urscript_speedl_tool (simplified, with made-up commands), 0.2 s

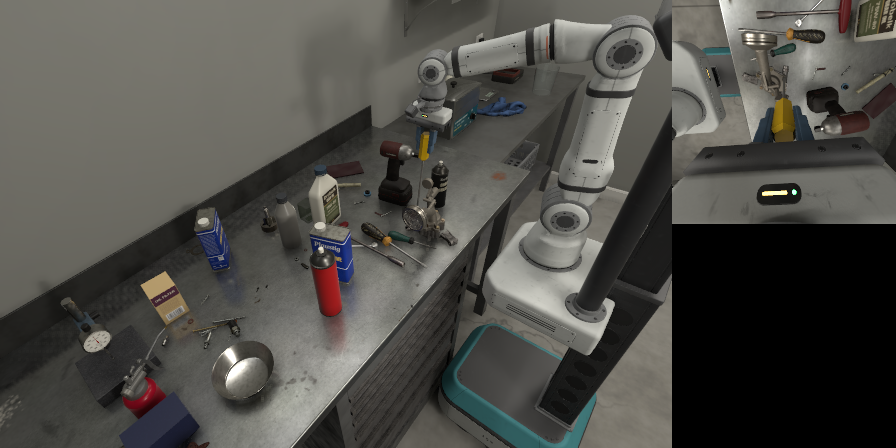R 205 537 960, -4 100 5, -77 -7 63, 25. Base. Camera 853, -6 64 77, 100 10 0

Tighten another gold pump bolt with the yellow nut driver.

speedl(in_tool([0.001, 0.003, 0.001, 0.02, 0.00, -2.21]), a=5)
rq_move(220)
set_base([0.000, 0.000, 0.00])
